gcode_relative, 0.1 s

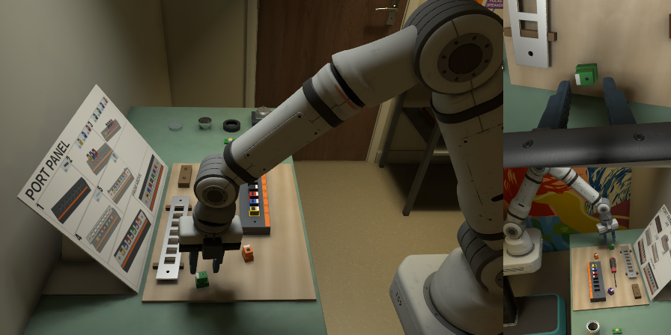R 579 -70 68, 15 -2 -99, -98 -15 -14, 34. Base. Camera 529 409 674, -6 -80 -60, -100 5 3

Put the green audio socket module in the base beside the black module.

G91 G1 X0.9 Y-0.6 Z-6.6 A0.2 B2.3 C0.2 S33.7
